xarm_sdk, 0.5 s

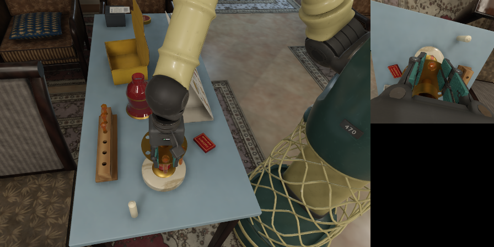R 667 -220 184, 0 0 -100, 89 -45 0, 38. Base. Camera 850 91 747, -40 -52 -76, -84 53 7
arm.set_servo_cartesian([666.6, -220.2, 184.1, 180.0, 0.3, 63.4])
arm.set_gripper_position(291)
base.move(0.0, 0.0, 0.0)

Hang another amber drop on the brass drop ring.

arm.set_servo_cartesian([677.9, -246.2, 257.5, 179.8, 0.2, 63.9])
base.move(0.0, 0.1, 0.0)
